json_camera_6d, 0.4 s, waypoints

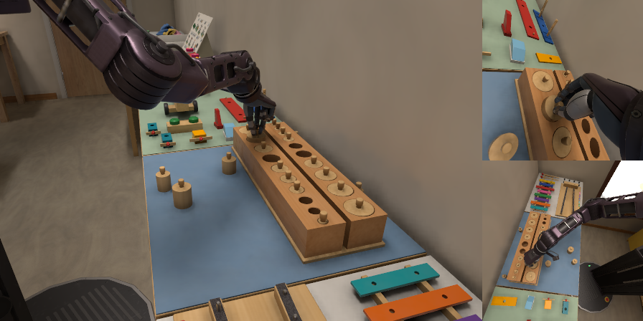R 37 -77 882, 3 89 45, 56 -39 73, 4, tips 13 31 105, 20 48 105, 6 47 106, -9 36 47, -18 35 43. Base. Camera 423, -1 -89 -45
{"arm": {"position": [0.037, -0.077, 0.882], "rotation": [-0.825, -0.232, 0.515, 0.564, -0.389, 0.728], "gripper": 0.004, "thumb": [0.013, 0.031, 0.105], "index": [0.020, 0.048, 0.105], "middle": [0.006, 0.047, 0.106], "ring": [-0.009, 0.036, 0.047], "little": [-0.018, 0.035, 0.043]}, "base": [0.000, 0.000, 0.000]}

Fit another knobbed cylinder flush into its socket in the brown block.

{"arm": {"position": [0.037, -0.068, 0.887], "rotation": [-0.825, -0.235, 0.514, 0.564, -0.391, 0.727], "gripper": 0.000, "thumb": [0.014, 0.044, 0.100], "index": [0.019, 0.042, 0.103], "middle": [0.005, 0.041, 0.103], "ring": [-0.008, 0.035, 0.048], "little": [-0.018, 0.035, 0.043]}, "base": [0.000, 0.000, 0.000]}
